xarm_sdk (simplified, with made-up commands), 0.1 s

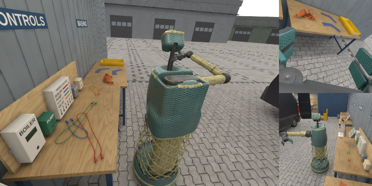R 651 -378 410, 68 66 -33, 73 -64 23, 112. Base. Camera -837 560 753, 84 -29 -47, -30 -95 6
arm.set_servo_cartesian([650.7, -377.9, 410.4, 145.5, -66.2, 80.9])
arm.set_gripper_position(849)
base.move(0.0, 0.0, 0.0)

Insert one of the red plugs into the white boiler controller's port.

arm.set_servo_cartesian([651.8, -377.0, 409.9, 145.5, -66.2, 80.9])
base.move(1.7, 0.1, 6.2)
